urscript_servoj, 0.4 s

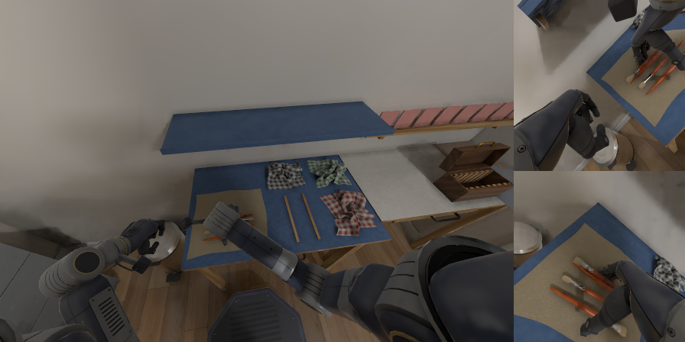R joints -33 19 -19 95 -15 -94 50, 388 67 825, -16 4 -99, 99 -1 -16, 96, tips 15 -13 123, 21 106 124, 4 106 125, -13 107 122, -28 104 102. L joints 2 -11 32 127 35 -86 -39, 354 274 873, 8 -2 -100, -96 26 -8, 7, tips 18 -31 106, 18 -63 108, 7 -43 74, -10 -40 66, -21 -39 60. Torso joints 584. Base. Head -9 49. Camera 109 -11 1442, 65 -10 -75, -15 -99 0
servoj([-0.5727, 0.3240, -0.3367, 1.6602, -0.2599, -1.6333, 0.8708]) # right
rq_move(0) # right
set_thumb([0.015, -0.013, 0.123]) # right
set_index([0.021, 0.106, 0.124]) # right
set_middle([0.004, 0.106, 0.125]) # right
set_ring([-0.013, 0.107, 0.122]) # right
set_little([-0.028, 0.104, 0.102]) # right
servoj([0.0291, -0.1895, 0.5506, 2.2224, 0.6060, -1.5024, -0.6775]) # left
rq_move(237) # left
set_thumb([0.018, -0.031, 0.106]) # left
set_index([0.018, -0.063, 0.108]) # left
set_middle([0.007, -0.043, 0.074]) # left
set_ring([-0.010, -0.040, 0.066]) # left
set_little([-0.021, -0.039, 0.060]) # left
set_torso([0.584])
set_base([0.000, 0.000, 0.0000])
set_head([-0.1486, 0.8495])

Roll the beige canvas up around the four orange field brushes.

servoj([-0.5838, 0.3054, -0.3447, 1.6842, -0.2701, -1.6457, 0.8860]) # right
set_ring([-0.013, 0.106, 0.121]) # right
set_little([-0.028, 0.104, 0.103]) # right
rq_move(236) # left
set_index([0.018, -0.063, 0.107]) # left
set_middle([0.007, -0.044, 0.073]) # left
set_head([-0.1506, 0.8501])
